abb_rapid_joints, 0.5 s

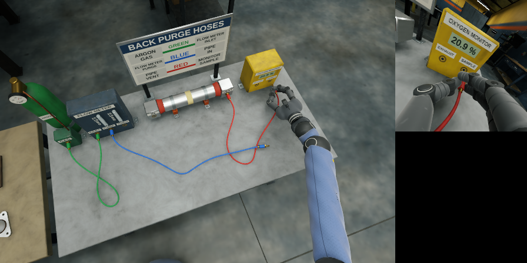R joints -10 49 22 63 -20 10 105, 688 -1018 68, 92 -21 -32, -5 -90 43, 0, tips 0 -10 176, 15 2 175, -15 16 179. Torso joints 879. Base. Camera 326 -429 992, 35 -17 -92, -45 -89 -1
MoveAbsJ [-9.9,49.1,21.8,62.9,-20.1,10.1,105.1], vmax, fine, tool0;
g_MoveTo 0.0;
Set_thumb [0.0,-10.4,175.6];
Set_index [15.2,1.5,174.7];
Set_middle [-15.2,16.4,178.6];
Set_torso [879.1];
Set_base [0.0,0.0,0.0];

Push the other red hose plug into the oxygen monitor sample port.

MoveAbsJ [-8.2,50.7,20.3,61.9,-22.5,8.5,106.1], vmax, fine, tool0;
Set_thumb [0.0,-0.5,171.6];
Set_index [15.2,-0.6,173.6];
Set_middle [-15.2,-0.8,171.7];
Set_base [0.1,0.0,0.0];
